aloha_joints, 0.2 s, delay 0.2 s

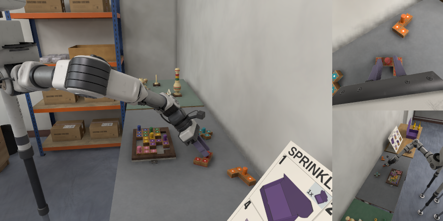R joints 49 99 -117 103 -132 58 97, 860 -84 46, 59 -25 -77, -39 -92 1, 31. Torso joints 643. Base. Camera 593 -802 507, 15 92 -36, 99 -16 -1
[0.855, 1.736, -2.045, 1.791, -2.310, 1.020, 1.699, 0.28, 0.643, 0.000, 0.000, 0.000]

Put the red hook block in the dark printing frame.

[0.848, 1.719, -2.054, 1.770, -2.325, 1.010, 1.696, 0.00, 0.643, 0.000, 0.000, 0.000]
